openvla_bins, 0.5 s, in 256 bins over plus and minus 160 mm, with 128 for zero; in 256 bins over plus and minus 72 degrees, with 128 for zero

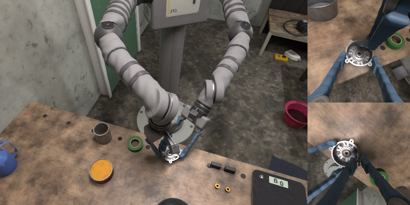R 21 169 751, 0 64 76, -83 43 -36, 11. L 81 168 778, -52 83 21, -69 -55 47, 67. Camera 727, 0 -64 -77

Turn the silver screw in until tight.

128 128 128 129 113 110 0 128 128 128 128 128 128 119
